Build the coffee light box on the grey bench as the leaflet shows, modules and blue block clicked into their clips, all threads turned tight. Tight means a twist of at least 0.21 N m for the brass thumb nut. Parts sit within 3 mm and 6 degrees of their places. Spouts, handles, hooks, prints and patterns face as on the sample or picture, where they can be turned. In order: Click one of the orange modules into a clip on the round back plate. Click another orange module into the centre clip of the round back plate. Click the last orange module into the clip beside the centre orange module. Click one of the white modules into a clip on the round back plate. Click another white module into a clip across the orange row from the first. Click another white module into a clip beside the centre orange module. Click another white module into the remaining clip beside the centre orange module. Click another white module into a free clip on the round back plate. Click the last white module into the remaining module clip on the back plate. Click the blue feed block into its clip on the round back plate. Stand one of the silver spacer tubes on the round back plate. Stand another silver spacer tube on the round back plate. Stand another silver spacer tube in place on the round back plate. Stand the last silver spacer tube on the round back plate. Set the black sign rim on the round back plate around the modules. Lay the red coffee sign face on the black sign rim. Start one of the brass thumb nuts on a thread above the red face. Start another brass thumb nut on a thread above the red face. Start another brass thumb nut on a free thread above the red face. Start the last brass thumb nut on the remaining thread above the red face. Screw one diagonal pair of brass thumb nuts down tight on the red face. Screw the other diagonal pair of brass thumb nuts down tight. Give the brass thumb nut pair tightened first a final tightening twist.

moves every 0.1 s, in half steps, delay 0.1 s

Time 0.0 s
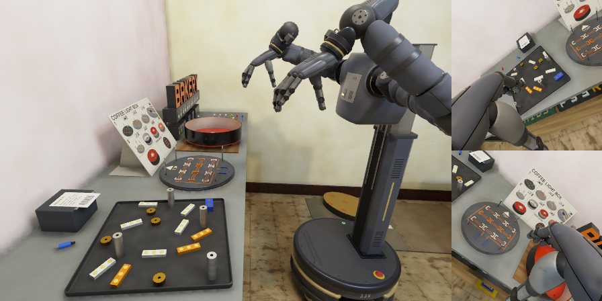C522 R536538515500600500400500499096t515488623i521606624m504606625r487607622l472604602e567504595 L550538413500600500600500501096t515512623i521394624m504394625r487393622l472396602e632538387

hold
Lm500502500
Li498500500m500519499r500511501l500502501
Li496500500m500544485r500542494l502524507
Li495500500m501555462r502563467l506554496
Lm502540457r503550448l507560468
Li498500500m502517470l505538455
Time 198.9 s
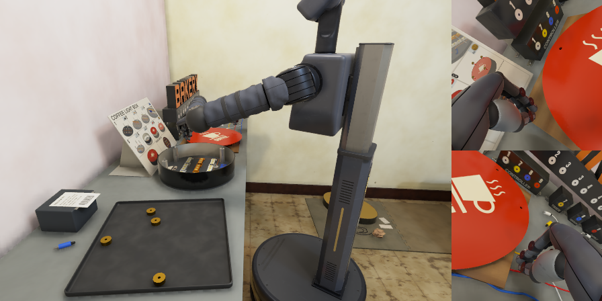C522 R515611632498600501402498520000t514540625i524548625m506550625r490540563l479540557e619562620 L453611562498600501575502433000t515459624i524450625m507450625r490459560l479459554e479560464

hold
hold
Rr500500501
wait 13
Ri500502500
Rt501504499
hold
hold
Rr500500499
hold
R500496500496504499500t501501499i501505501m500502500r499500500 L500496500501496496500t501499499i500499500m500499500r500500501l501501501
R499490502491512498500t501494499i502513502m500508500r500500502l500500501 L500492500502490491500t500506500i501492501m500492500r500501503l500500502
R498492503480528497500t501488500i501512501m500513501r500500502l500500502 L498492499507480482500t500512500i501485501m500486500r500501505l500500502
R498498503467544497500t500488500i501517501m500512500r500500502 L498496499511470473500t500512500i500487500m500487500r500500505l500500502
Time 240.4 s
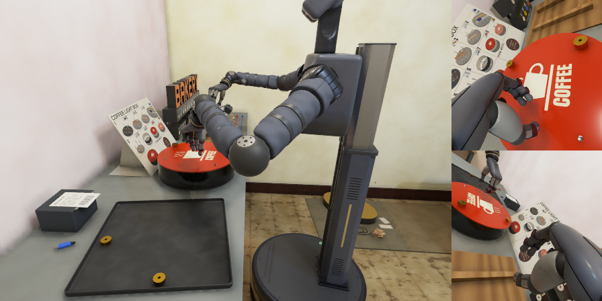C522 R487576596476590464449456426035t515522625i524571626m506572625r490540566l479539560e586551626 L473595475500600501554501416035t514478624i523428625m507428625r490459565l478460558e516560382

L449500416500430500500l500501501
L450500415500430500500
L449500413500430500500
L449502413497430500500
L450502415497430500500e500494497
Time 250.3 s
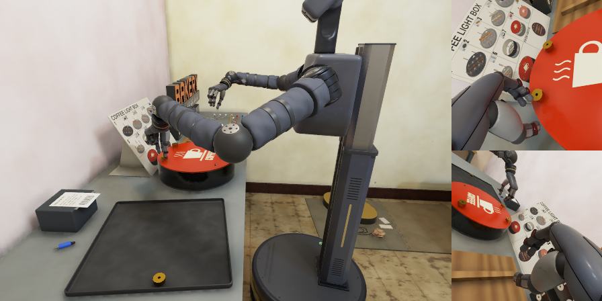C522 R487576596476590464449456426035t515522625i524571626m506572625r490540566l479539560e586551626 L443595469498600501552502415034t516478625i524429625m506429625r490458559l478459554e506556391

L521500381501472498500r500502504l500500503
L522500382500472500500l500500502
L522500382500472500500r500500502
L522500382498472499500r500500502
L522500382498472499500l500500501
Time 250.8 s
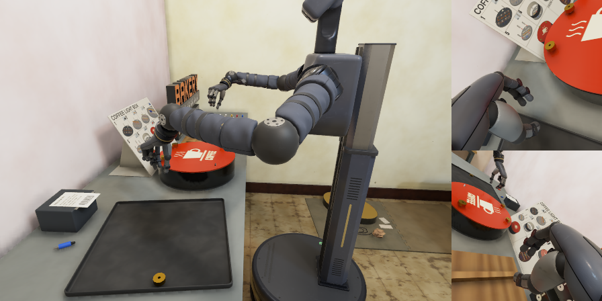C522 R487576596476590464449456426035t515522625i524571626m506572625r490540566l479539560e586551626 L449595436498600501573502432035t515479625i524428625m506429625r490461564l478461559e526546369

L521500384500472500500r500499501
L521500384500472500500r500499501
L521500381500472500500
L521500381500472500500
L522500382500472500500
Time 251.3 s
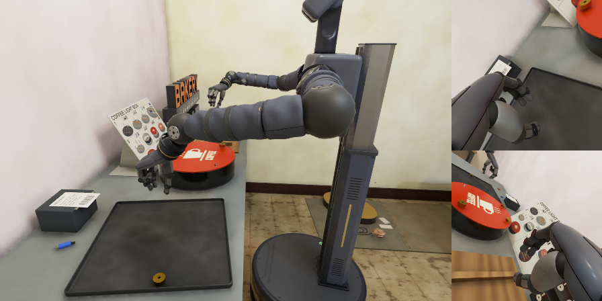C522 R487576596476590464449456426035t515522625i524571626m506572625r490540566l479539560e586551626 L455595403498600501589503455035t515479625i524428625m506428625r490460566l478461559e546529358

L522500382500472500500e545454495
L521500381500472500500e541464497
L521500381500472500500e535476497
L521512384498474499500e524486499
L520528391498474499500
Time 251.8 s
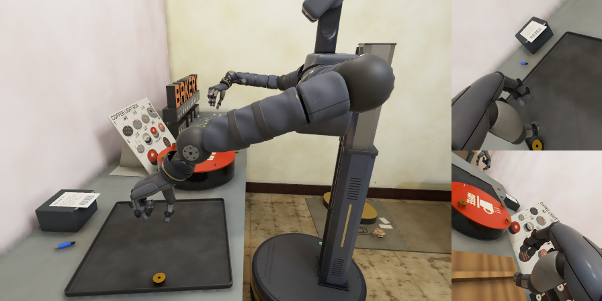C522 R487576596476590464449456426035t515522625i524571626m506572625r490540566l479539560e586551626 L461595370497600501598503480035t515479625i524428625m506428625r490460566l478461559e558517357

L515552423500482500500
L507574459500490500500
L502568484
L501546496
L500522500
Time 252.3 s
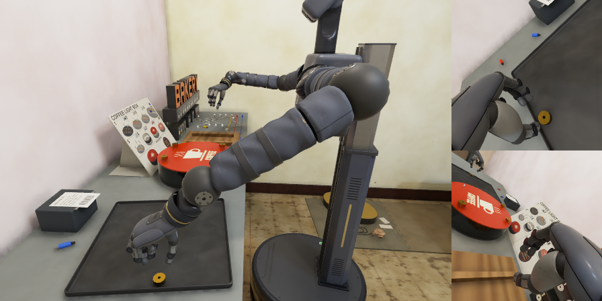C522 R487576596476590464449457426035t515522625i524571626m506572625r490540566l479539560e586551626 L464610355498600501600502492035t515479625i524428625m506428625r490460566l478461559e557520357

hold
hold
hold
L499516502
L500532503
L500538503
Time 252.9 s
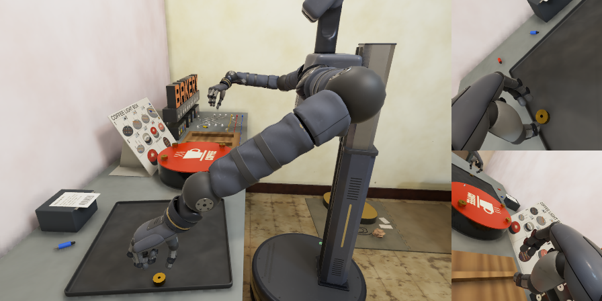C522 R487576596476590464449457426035t515522625i524571626m506572625r490540566l479539560e586551626 L464613355498600500600502492035t515479625i524428625m506428625r490460566l478461559e555522357

L500538500498500499500
L498532499
L502524501t500495500i500504500m500504500
L501512498t500494500i500505500m500505500
Lt500494500i500505500m500505500
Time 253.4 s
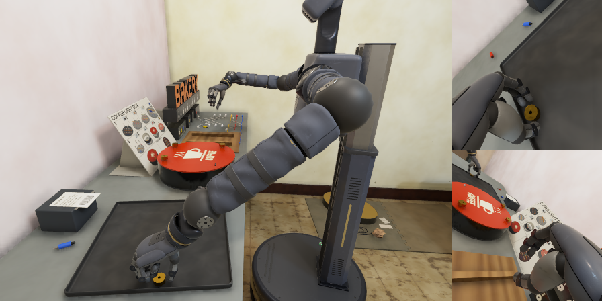C522 R487576596476590464449457426035t515522625i524571626m506572625r490540566l479539560e586551626 L464622355498600500600502492033t515478625i524429625m506429625r490460566l478461559e552526357

L500502500t500495500i500505500m500505500
Lt500495500i500505500m500505500
Lt500500499i500506500m500502500
Lt500495498i499502499m500501499
Lt501490497i499502498m500503498r500500498l501500498
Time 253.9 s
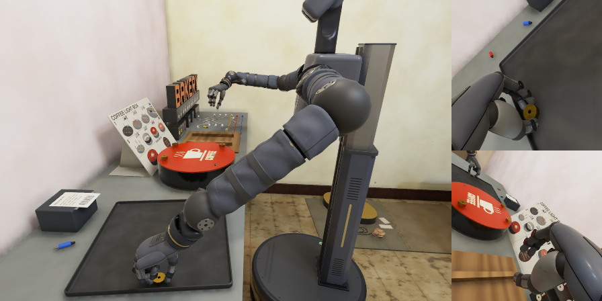C522 R487576596476590464449457426035t515522625i524571626m506572625r490540566l479539560e586551626 L464623355498600500600502492022t515473625i524436626m506436626r490460566l478461559e551527357

Li499501499r500500497
L500496500i499503499r500500497l501500497
L500486500t501492499r500500497
L500470500i499505499m500504499r500500497l500500498
L500442500r500500497l500500498
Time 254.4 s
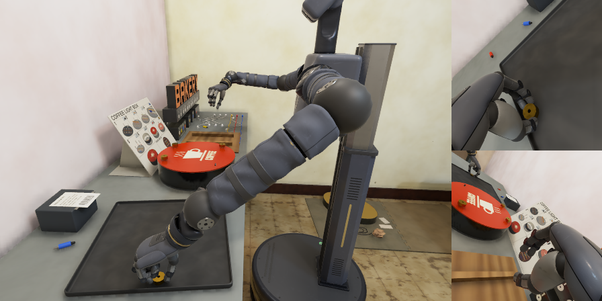C522 R487576596476590464449457426035t515522625i524571626m506572625r490540566l479539560e586551626 L464622355498600500600502492021t515471624i524435625m506435625r490460563l479460556e552526357

L500416503t500492498r500500497l500499498
L505400517500506500500t500491497m500505498r500500497l501499498
L508398535500514500500t500490497l500499498
L515426568501526498500t501489497i499506498r500499498l500499498
L520460597501538498500
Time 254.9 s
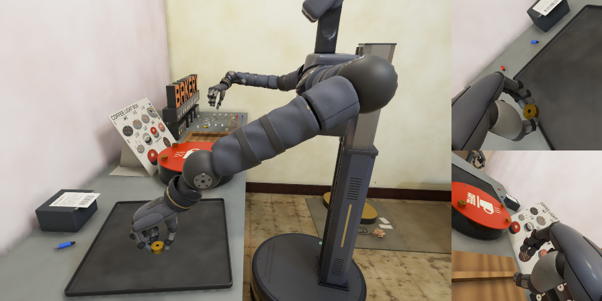C522 R487576596476590464449457426035t515522625i524571626m506572625r490540566l479539560e586551626 L465600359498600499599502487021t515471624i524435625m506435625r490460558l479459553e560516357

L521484611502544501500l500499498
L523496616502546501500r499499499
L525500617501548498500
L526500618501548498500
L525500617502546501500r500498499
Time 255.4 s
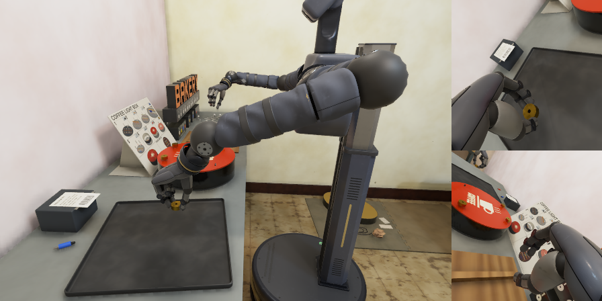C522 R487576596476590464449457426035t515522625i524571626m506572625r490540566l479539560e586551626 L471594389498600500586501448020t515471624i523436625m506435625r490459556l478458551e562516357

L525500617502546501500
L525500617501546498500
L525500617501546498500
L523500616500546500500
L523500616500546500500
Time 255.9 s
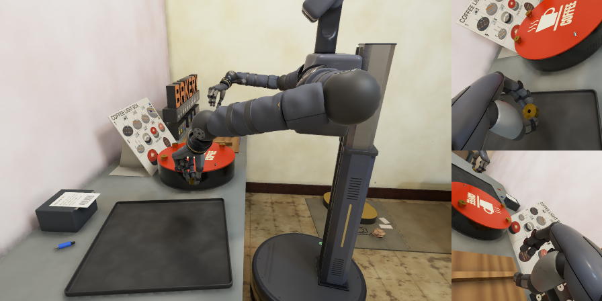C522 R487576596476590464449457426035t515522625i524571626m506572625r490540566l479539560e586551626 L478594421499600501555502416020t515471624i523436625m506435625r490457556l478458550e553524357

L525500617501546498500
L526500615501546498500
L524500614502546501500
L522500610502544501500e416560554
L520506590501536498500e428544552
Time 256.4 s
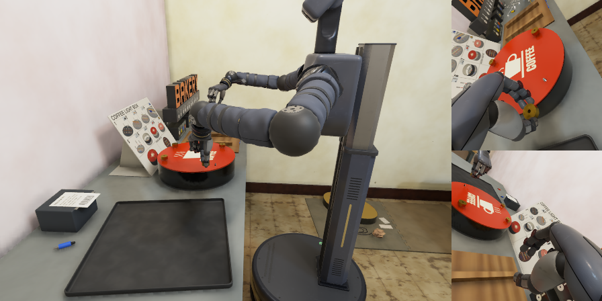C522 R487576596476590464449457426035t515522625i524571626m506572625r490540566l479539560e586551626 L485594454499600502513502401020t515471624i523436625m506435625r490457556l478458550e532541365

L513514567500526500500e447538547
L508522535500514500500e474526526
L504524508
L501516498
hold
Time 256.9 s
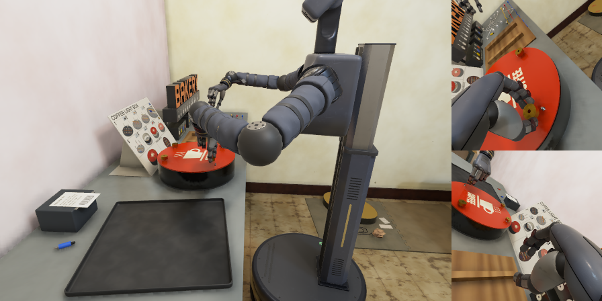C522 R487576596476590464449457426035t515522625i524571626m506572625r490540566l479539560e586551626 L488599469500600501492501400020t515471624i523436625m506435625r490457556l478458550e520550374

L500500500
hold
Lt501487497m499506498
L507500501t501484495i499507498m499508497
L513502503
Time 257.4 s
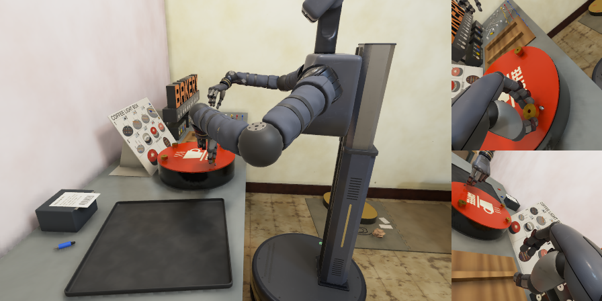C522 R487576596476590464449457426035t515522625i524571626m506572625r490540566l479539560e586551626 L488600469500600502492502400020t515471624i523436625m506435625r490457556l478458550e520551374

L516502505t501484495i499508498m500508497
L516502505
L510504503
L504504501
L502506501
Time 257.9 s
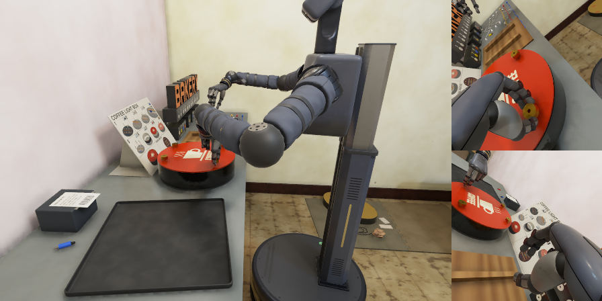C522 R487576596476590464449457426035t515522625i524571626m506572625r490540566l479539560e586551626 L492600470500600502492502400019t515470624i524435625m506436625r490457556l478458550e521551374

L500506500
L500508500
L500508500500506500500
L500506500500538500500
L500502500500572500500
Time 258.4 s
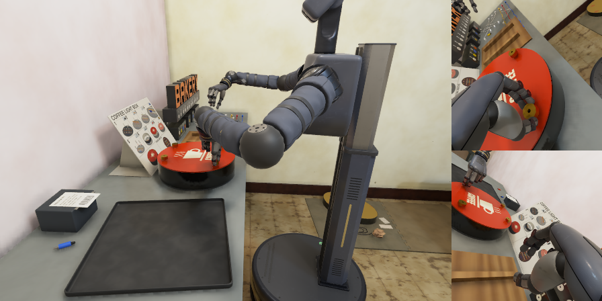C522 R487576596476590464449457426035t515522625i524571626m506572625r490540566l479539560e586551626 L492602470500600502490502401019t515470624i524436625m506436625r490457556l478458550e521552374

L500500500500588500500
L500500500500592500500
L500500500499592502500e445512569
L500500500499584502500
L500500500498552499500
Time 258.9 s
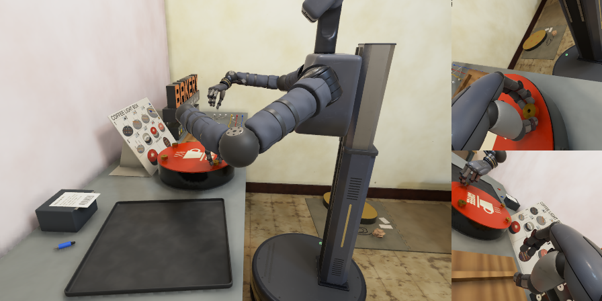C522 R487576596476590464449457426035t515522625i524571626m506572625r490540566l479539560e586551626 L492602470501600502422502437019t515470624i524436625m506436625r490457556l478458550e508557389

L500500500498518499500
hold
hold
R501500493500496500500 Lt500492498i499504499m500504499
R501502486501492498500 L501496498t501500500i500500501m500501500
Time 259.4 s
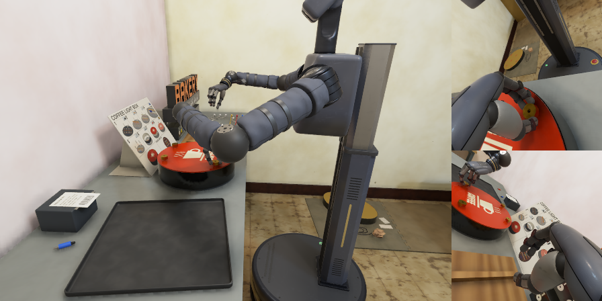C522 R487576596476590464449457426035t515522625i524571626m506572625r490540566l479539560e586551626 L491603470502600501410502457019t515470624i524436625m506436625r490457556l478458550e504557394

R502504478504488498500 L501486498t500501500i500498500m500498500
R501504473504486498500 L498476499500498500500t500502500i500497500m500497500
R505506465504482498500 L490462503502484501500t500503499i500496499m500497499
R505508458505478497500 L482456503500468500500t500506500i500495500m500495500r500502502l500501502
R504510447508472496500 L472470506500450500500i500496500r500501504l500501503
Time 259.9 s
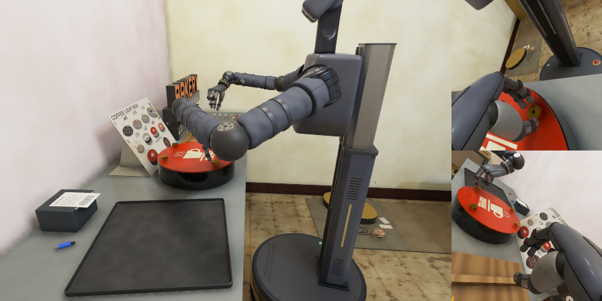C522 R488577589481591464458459419035t515522625i524571626m506572625r490540566l479539560e582552624 L491597470501600501412501452025t515473624i524432625m506433625r490457556l478458550e504556393

R504512437510466497500 L464490510500436500500m501497500r500502507l501502506
R506514431510464497500 L460500509500430500500l500501503e519490469
R508514429511464496500e451502481 L460502509500430500500t500501500r500500504e519488469
R508514429512464497500 L461500510502430501500r500500502l500500502e520490472
R508514429511462499500 L461500510502430501500r500500502
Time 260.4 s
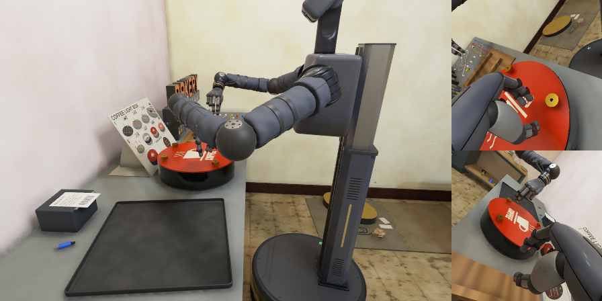C522 R490581572495595469485469406035t515522625i524571626m506572625r490540566l479539560e569554620 L481594472501600501453501412034t515478624i524428625m506429625r490459563l478460555e508553387

R509514428510462500500 L461500510500430500500
R509514428510462500500 L461500510500430500500r500500502l500500502
R509516428512462502500 L461500510502430501500r500501501
R508516429510464503500 L461500510502430501500
R509514428510464503500e449498462 L461500510500430500500l501501501
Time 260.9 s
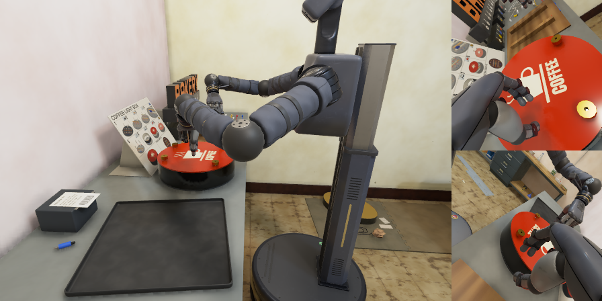C522 R493586553504598480520479404035t515522625i524571626m506572625r490540566l479539560e554557612 L470594475500600501519501402035t515478624i524428625m506429625r490459566l478460559e512551382

R509514428510462503500 L461500510500428500500
R510514429509462505500 L461500510500428500500
R510514429509464505500 L463500511500430500500
R509514431509466507500 L460498512499430502500
R510516436508466506500 L460500512499428502500
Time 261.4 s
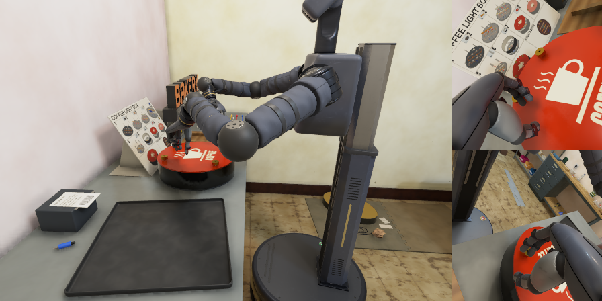C522 R496590533506599491553489416035t515522625i524571626m506572625r490540566l479539560e540557599 L459594478499600501576501435035t515478624i524428625m506429625r490460566l479461560e508553387

R508514445506470505500 L461500510500428500500
R508514455505476504500 L461500510500428500500e465512567
R506516467505482504500 L460500512497430500500e464508571
R503516477502488504500 L460500512497430500500e466510578
R501514486500492503500 L463504511498432499500e472510580
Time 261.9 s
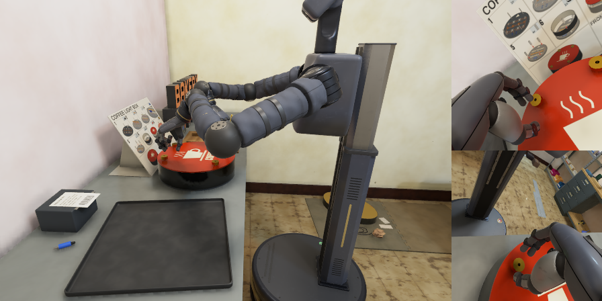C522 R498594519502600499574497432035t515522625i524571626m506572625r490540566l479539560e531558587 L448593481498600500600502497035t515478624i524428625m506429625r490460566l479461560e499557404

R502514491 L467508509500438500500e479508575
R502510497500498500500 L478514505499458502500
R501502498 L490520503497478500500
L497514500
L500504500500498500500
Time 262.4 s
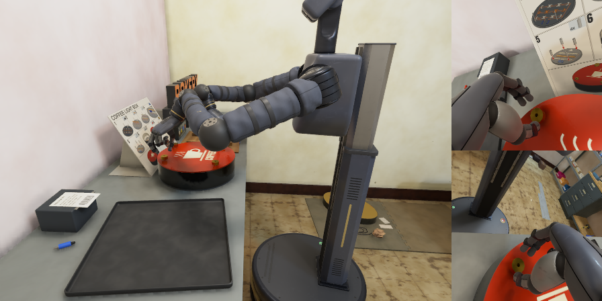C522 R498597517501600499577498436035t515522625i524571626m506572625r490540566l479539560e531559585 L440597483499600499590502543035t515478624i524428625m506429625r490460566l479461560e494560420

hold
hold
hold
hold
R503510502t500505499i500498499m500499499 L500510497502502501500t500498500i500501500
R503520505t501510498i499495499m500496499r500501499l500500499 L501518496t500493499i499504499m500503499r500499499l500500499
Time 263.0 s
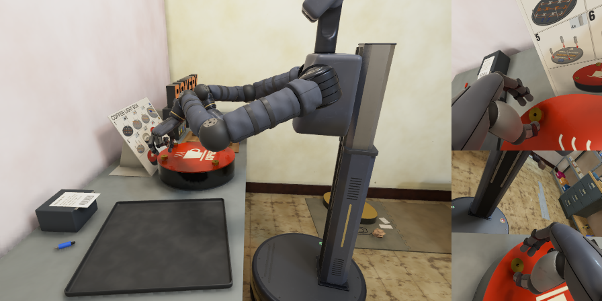C522 R498597517501600499576499436035t515522625i524571626m506572625r490540566l479539560e531559585 L440597483498600499590502544035t515478624i524428625m506429625r490460566l479461560e494560420

R502524504t500504499i500498500m500499500r500501500l501500500 L502522497t500498500i500502500m500501500r500499500l500499500
R500522500t500507499i500497500m500497500r500500499l500500499 L501522498t500493499i500504500m500504500r500500499l500500499
R500514500t499496501i500501501m500499501r500500501l500500501 L500514500t500500501i500499500m500500501r500500501l500500501
R501506498t500496501i500501500 L498504499t500494499i500502499m500502499r500500499l500500499
Rt500496501e499494504 Lt500502500i500499500m500499500r500500501l500500501
